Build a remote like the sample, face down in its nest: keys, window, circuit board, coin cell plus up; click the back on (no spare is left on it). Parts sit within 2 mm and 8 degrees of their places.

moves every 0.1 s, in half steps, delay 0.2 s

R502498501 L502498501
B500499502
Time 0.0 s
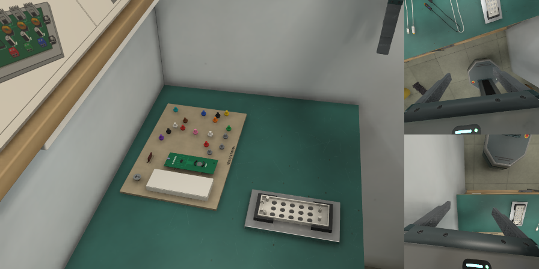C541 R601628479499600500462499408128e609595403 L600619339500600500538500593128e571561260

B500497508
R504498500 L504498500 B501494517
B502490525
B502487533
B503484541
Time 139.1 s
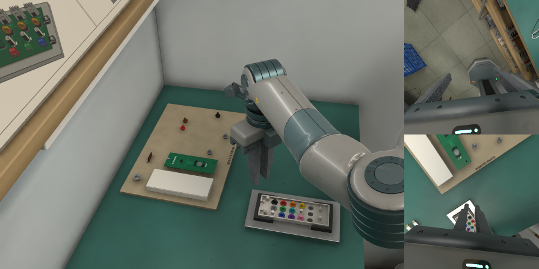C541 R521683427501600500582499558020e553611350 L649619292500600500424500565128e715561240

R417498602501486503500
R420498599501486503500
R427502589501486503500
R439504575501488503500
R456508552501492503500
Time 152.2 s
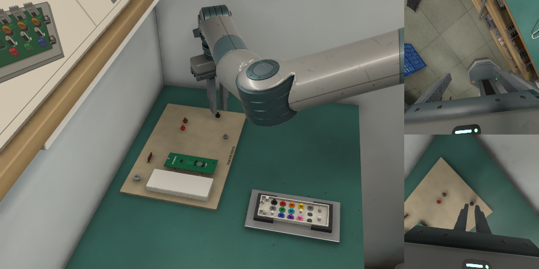C541 R503688494501600500593500538016e526615413 L649619292500600500424500565128e715562240

R502512501
R503508499
hold
hold
hold
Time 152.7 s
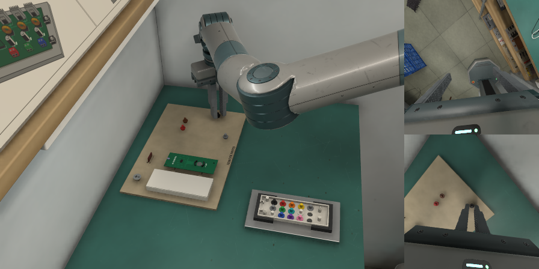C541 R503692494500600500593500538016e526616413 L649619292500600500424500565128e715562240

R502496501500500500484
hold
hold
hold
R502496501
R502482501e500498496
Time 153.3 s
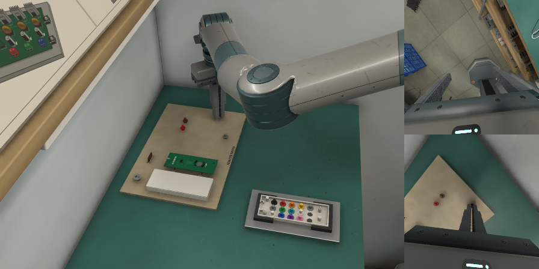C541 R503692494500600500593500538005e527617413 L649619292500600500424500565128e715562240

R504464496e498492490
R518444473e499482466
R531436446e502476436
R548450412e511482405
R559470393e523494386
R565488381
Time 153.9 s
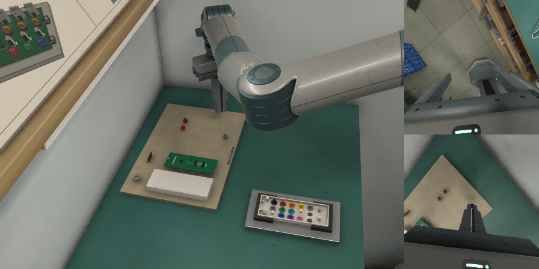C541 R506683488499600500593501538005e527613404 L649619292500600500424500565128e715562240

R569496378
R570500376
R570500376
R570500376
R570500376
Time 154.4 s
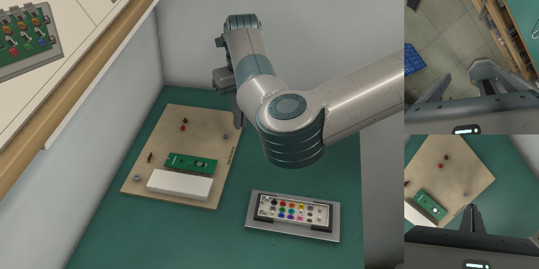C541 R518681465499600501593501538005e533613382 L649619292500600500424500565128e715562240

R570500376
R569500378
R567500377
R567500377
R567498377
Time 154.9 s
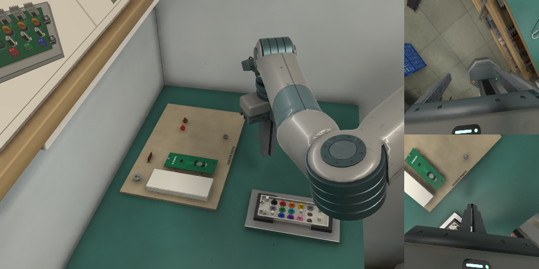C541 R533681436499600501593501538005e553611351 L649619292500600500424500565128e715561240

R567500382
R564502389
R555508402
R540516428
R524522456
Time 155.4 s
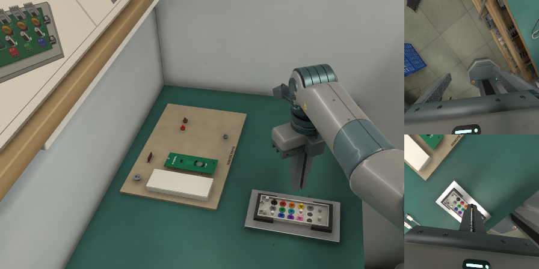C541 R546681412499600501593500538005e573608332 L649619292500600500424500565128e715561240

R512524481
R503520495
R502514501
R501508503
hold
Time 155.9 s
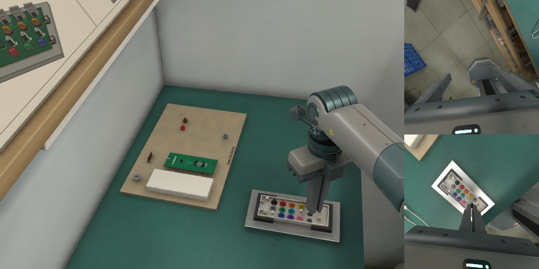C541 R551686402500600500593500538005e587610326 L649619292500600500424500565128e715561240

hold
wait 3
R498500504
R497500505
hold
hold
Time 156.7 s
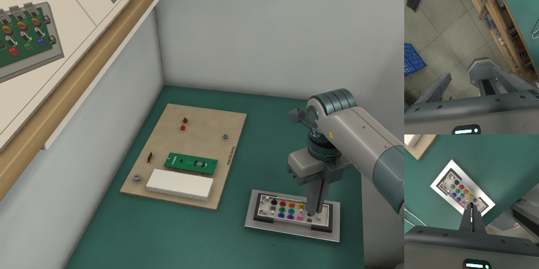C541 R551687402500600500593500538005e586610326 L649619292500600500424500565128e715562240

hold
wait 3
R502504501
R500510500
R500514500
R500514500
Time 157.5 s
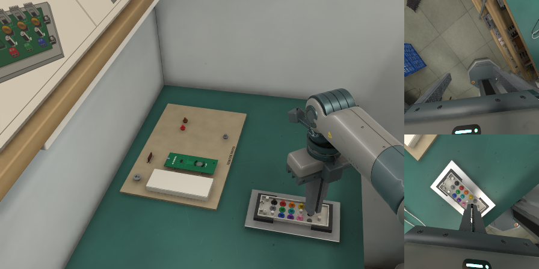C541 R551687402500600500593500538005e586611326 L649619292500600500424500565128e715561240

R502512501
R501510503
R501510503
R501508503
hold
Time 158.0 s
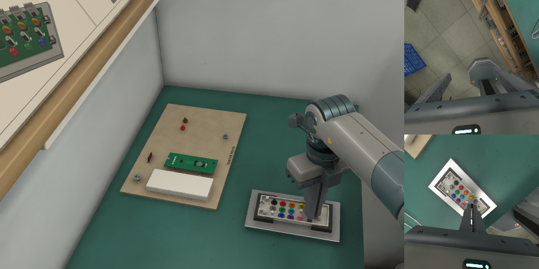C541 R551690402500600500593500538005e587613326 L649619292500600500424500565128e715561240

hold
hold
R501500503500500500510
R501500503500500500505
hold
hold
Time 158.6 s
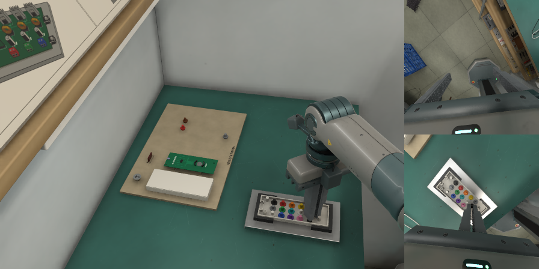C541 R551691402500600500593500538015e587614326 L649619292500600500424500565128e715562240

R499490502
R499474502
R488462519500502500500
R472458548500506500500e433472527
R449466580498508499500
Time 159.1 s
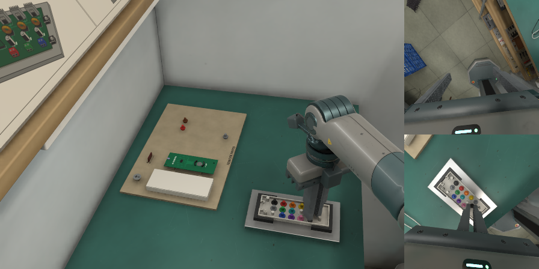C541 R551690402500600500593500538010e587613326 L649619292500600500424500565128e715562240

R434480601498510499500
R431492613500510500510
R429498617500510500500
R429498617500510500500
R427498616500510500500
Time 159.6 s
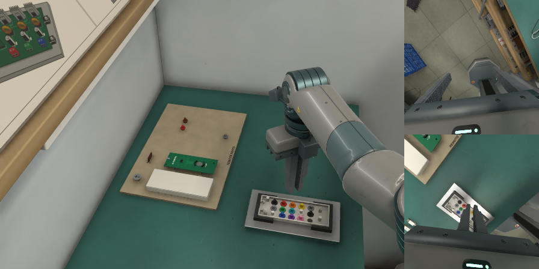C541 R541683418500600500595500533020e566610338 L649619292500600500424500565128e715562240

R427498616502510501500
R427498616501510503500
R427498616501510503500
R427498616501510503500
R433500610502508501500
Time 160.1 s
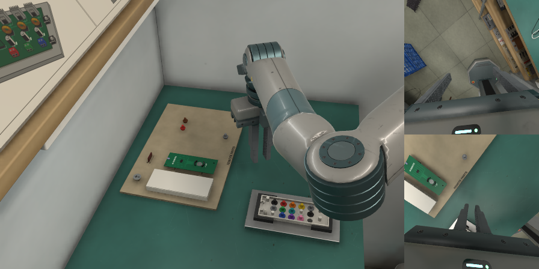C541 R525684442501600500597499525020e545613361 L649619292500600500424500565128e715562240

R440502600501508503500
R452506579501506503500
R465508557501506503500
R479510534
R488510519
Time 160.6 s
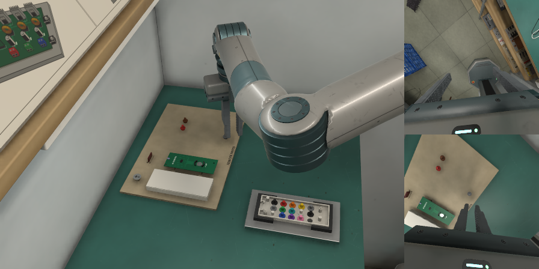C541 R510685467501600499598499519020e531613386 L649619292500600500424500565128e715562240

R496510509
R501508503
R502504501
hold
hold
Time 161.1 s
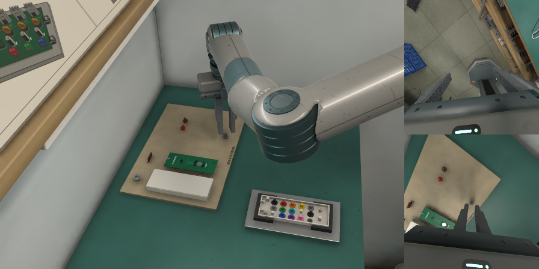C541 R508687470500600500598500518020e531614389 L649619292500600500424500565128e715562240

hold
R503498499
hold
R504498497
R504496497
R504496497
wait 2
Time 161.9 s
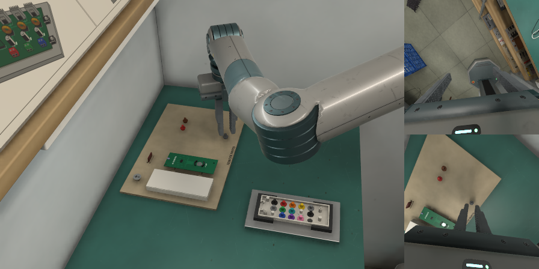C541 R508687470500600500598500518020e531614389 L649619292500600500424500565128e715562240

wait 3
R502508501500500500496
R502518501
R502522501
R500518500
R502512501
R502508501
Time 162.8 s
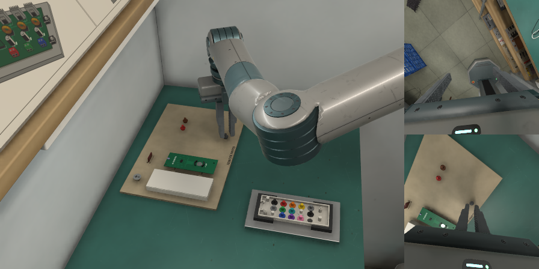C541 R508690469500600500598500518016e531616389 L649619292500600500424500565128e715562240

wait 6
R502496501
hold
hold
R502498501500500500484
hold
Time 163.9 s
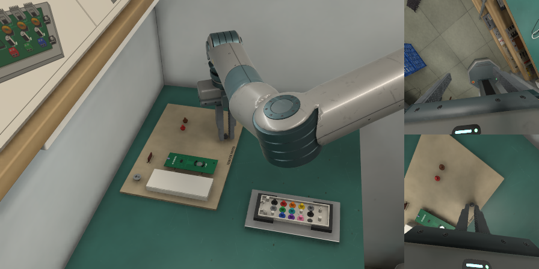C541 R508692470500600500598500518016e531617389 L649619292500600500424500565128e715562240

hold
hold
R504490502
R504474502
R510454489
R520438468
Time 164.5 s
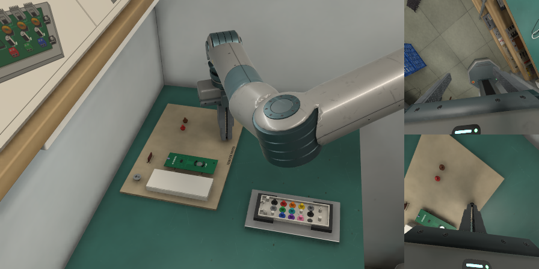C541 R508691470500600500598500518005e531616389 L649619292500600500424500565128e715562240

R537440438
R555458411
R565480396
R568494389
R569498387
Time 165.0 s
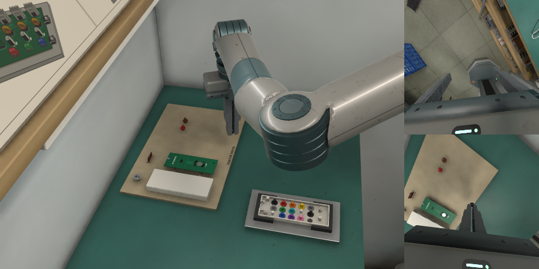C541 R514681459499600500598500518005e536610374 L649619292500600500424500565128e715562240

R570498385
R570498385
R569500387
R569500387
R569500387
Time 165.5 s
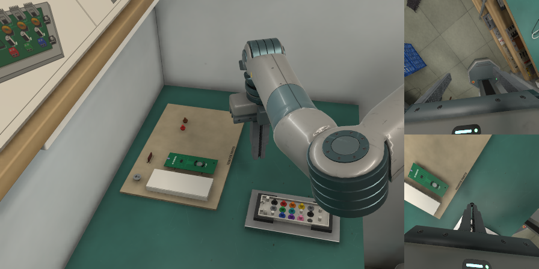C541 R528681434499600501598500518005e552608350 L649619292500600500424500565128e715561240

R569498387
R569498387
R565502396
R557508408
R543514430
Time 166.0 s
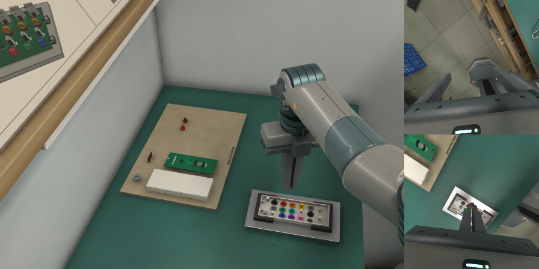C541 R543681409500600501598500518005e577606330 L649619292500600500424500565128e715561240

R528520456
R514522480
R505522494
R502516501
R499510502
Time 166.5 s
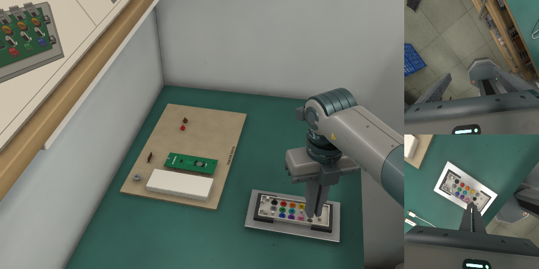C541 R550684397500600500598500518005e590607324 L649619292500600500424500565128e715561240

R499504502499500502500
hold
R501500503
hold
hold
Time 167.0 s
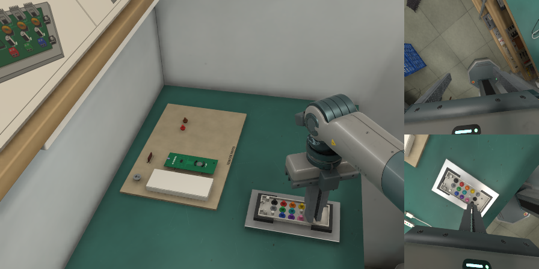C541 R550686397500600500598500518005e591608324 L649619292500600500424500565128e715562240

hold
hold
R498500504
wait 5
R501500503
hold
hold
R501504503
R501508503
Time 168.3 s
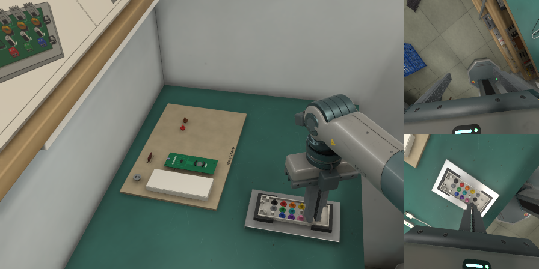C541 R550687397500600500598500518005e590608324 L649619292500600500424500565128e715562240

R501512503
R501512503
R502512501
R502512501
R502510501
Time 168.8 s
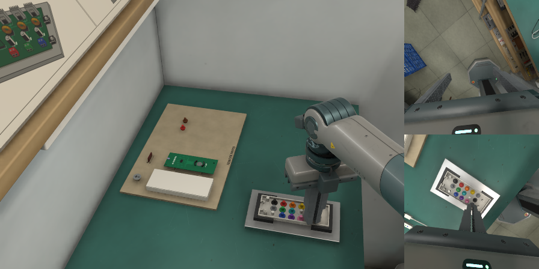C541 R550689397500600500598500517005e590610324 L649619292500600500424500565128e715562240

hold
hold
hold
R499500502500500500510
R499500502500500500505
hold
